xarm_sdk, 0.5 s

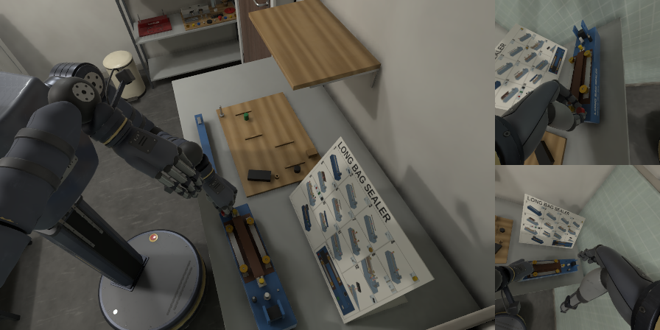R 440 29 439, 0 0 -100, 100 0 0, 96, tips 15 -12 123, 21 106 124, 4 106 125, -13 107 122, -28 104 102. L 458 135 97, 0 0 -100, -92 39 0, 3, tips 15 -35 124, 16 -61 125, 6 -45 63, -10 -42 56, -22 -42 51. Camera 728 -245 931, -24 55 -80, 95 30 -8
right.set_servo_cartesian([439.9, 28.7, 438.6, -180.0, 0.0, 90.0])
right.set_gripper_position(850)
right.move_thumb(14.9, -12.0, 123.1)
right.move_index(21.1, 105.6, 124.2)
right.move_middle(3.9, 106.3, 125.3)
right.move_ring(-12.5, 106.7, 121.6)
right.move_little(-28.1, 104.3, 102.2)
left.set_servo_cartesian([457.9, 135.3, 96.8, 179.7, 0.0, -112.7])
left.set_gripper_position(27)
left.move_thumb(15.3, -35.0, 124.1)
left.move_index(15.5, -60.6, 125.1)
left.move_middle(6.4, -45.4, 63.2)
left.move_ring(-9.7, -42.2, 56.2)
left.move_little(-21.8, -41.6, 51.3)

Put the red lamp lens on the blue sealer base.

right.set_servo_cartesian([440.0, 29.2, 438.6, -180.0, 0.0, 90.0])
left.set_servo_cartesian([456.6, 135.5, 92.5, 179.8, 0.0, -112.7])
left.set_gripper_position(0)
left.move_thumb(16.1, -45.6, 120.8)
left.move_index(17.6, -50.5, 121.6)
left.move_middle(6.4, -45.4, 63.1)
left.move_ring(-9.7, -42.3, 56.0)
left.move_little(-21.5, -41.6, 51.1)
